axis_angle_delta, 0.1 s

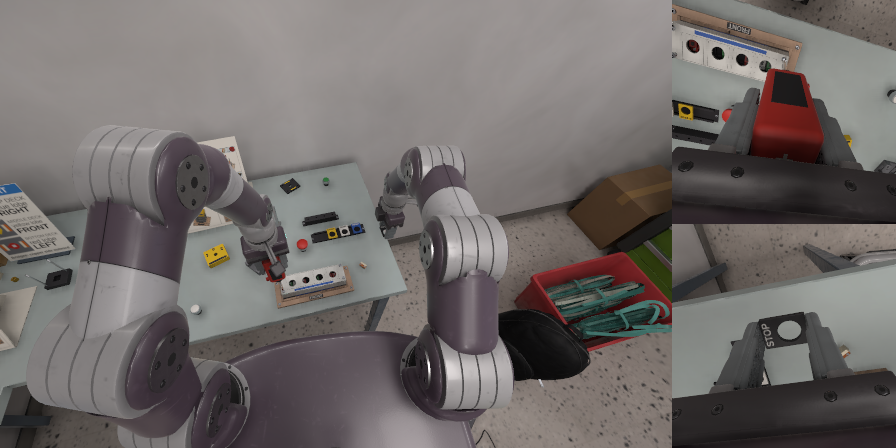R 522 -239 88, 1 0 -100, -99 -11 -1, 41. L 363 108 228, -1 0 -100, -20 98 0, 46. Base. Camera 16 -9 891, 56 -7 -82, -12 -99 0

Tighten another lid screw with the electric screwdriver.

right position: 0.0 0.0 0.0; gripper: 3.1
left position: 0.0 0.0 1.1; gripper: 3.6
base: 0.0 0.0 0.0
